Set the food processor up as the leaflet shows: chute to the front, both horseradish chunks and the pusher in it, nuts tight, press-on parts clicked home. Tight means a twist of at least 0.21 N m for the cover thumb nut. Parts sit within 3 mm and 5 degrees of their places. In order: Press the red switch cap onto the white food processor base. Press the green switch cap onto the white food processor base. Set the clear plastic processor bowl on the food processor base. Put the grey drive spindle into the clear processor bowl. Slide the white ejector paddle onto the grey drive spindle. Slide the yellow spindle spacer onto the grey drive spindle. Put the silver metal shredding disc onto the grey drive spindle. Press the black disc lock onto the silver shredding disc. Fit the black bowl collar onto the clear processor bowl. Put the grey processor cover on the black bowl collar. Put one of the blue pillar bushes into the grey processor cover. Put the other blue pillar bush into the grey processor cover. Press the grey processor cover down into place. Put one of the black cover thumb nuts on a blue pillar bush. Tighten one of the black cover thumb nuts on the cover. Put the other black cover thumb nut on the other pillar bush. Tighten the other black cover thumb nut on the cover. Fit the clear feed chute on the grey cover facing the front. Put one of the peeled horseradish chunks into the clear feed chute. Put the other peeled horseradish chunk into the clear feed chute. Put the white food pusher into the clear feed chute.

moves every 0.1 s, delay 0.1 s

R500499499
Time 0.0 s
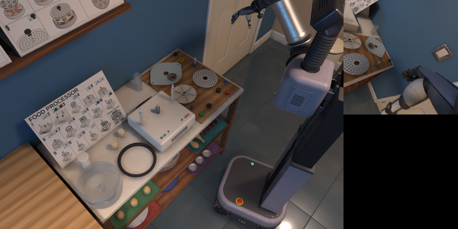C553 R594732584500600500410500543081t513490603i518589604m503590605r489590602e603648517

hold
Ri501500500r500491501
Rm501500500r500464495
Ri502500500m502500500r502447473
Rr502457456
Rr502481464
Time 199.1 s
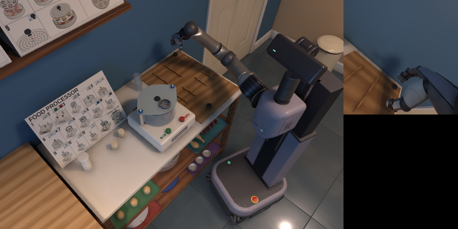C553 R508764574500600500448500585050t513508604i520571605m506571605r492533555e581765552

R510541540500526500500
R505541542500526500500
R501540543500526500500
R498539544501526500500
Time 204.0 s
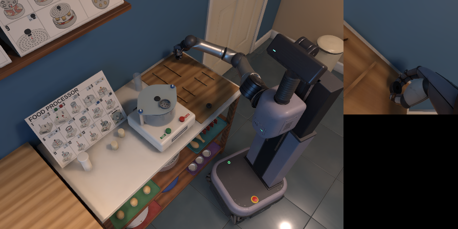C553 R510796590500600500434500575022t512521604i520556605m505555605r491536547e596770553

R504496477500474500500
R504497477499474500500
R504497477499474500500
R504497477499473500500
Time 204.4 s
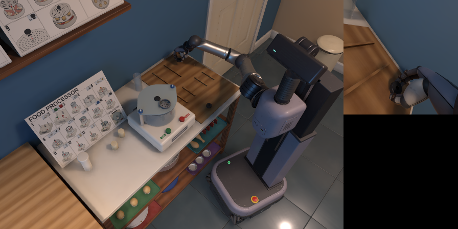C553 R511796584500600500417500556022t512521604i520556605m505555605r491536547e601771553

R504497477500473501500e509507497
R504497477500473500500e507507497
R505497477500474500500e506507497
R504497477500474500500
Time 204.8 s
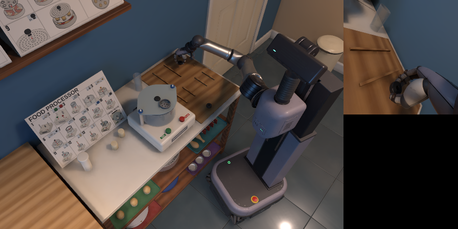C553 R513795576500600500403500526022t512521604i520556605m505555605r491536547e604773552

R504497477500474500500
R504498477500473500500
R504498477499473500500
R504498477499473500500
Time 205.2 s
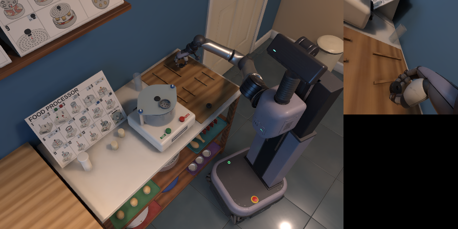C553 R514794570500600500400500501022t512521604i520556605m505555605r491536547e605774552

R504497477500474500500
R504497477500474500500e496504499
R504497477500474500500
R504498477499473500500
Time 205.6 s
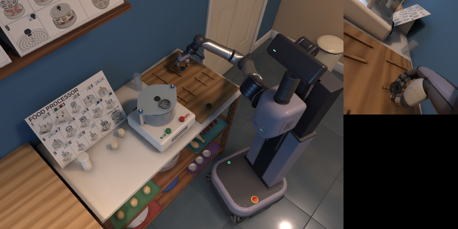C553 R516794562500600500405500469022t512521604i520556605m505555605r491536547e604775552

R504498477500473500500
R505498477500474500500
R505498477500474500500
R504498476499474500500
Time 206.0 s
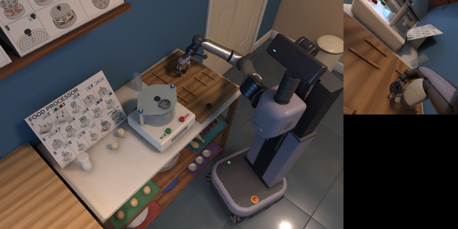C553 R517793555500600501418500443022t512521604i520556605m505555605r491536547e602774552

R504498477499473500500
R504498477500473500500e489499501
R504498478500474500500e487499501
R504498478500475500500e488501500
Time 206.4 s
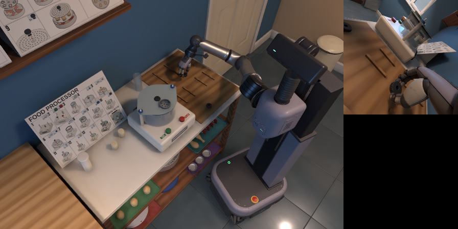C553 R519793548500600500438500422022t512521604i520556605m505555605r491536547e599774552

R503499481500479500500e490500500
R503499485500484500500e493498501
R502499490500490500500
R501499495
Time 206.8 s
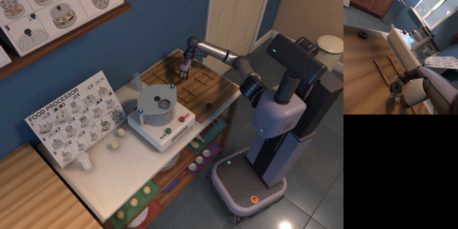C553 R520793544500600500452500412022t512521604i520556605m505555605r491536547e596773552

hold
hold
hold
R500498499
R500494499e499495500
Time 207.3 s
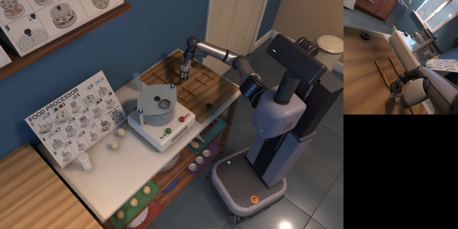C553 R520793544500600500453500412022t512521604i520556605m505555605r491536547e596773552

R500489499t503519495i498490497e499489500
R500482499e500482500
R500476499e499477500
R500469499e499473500
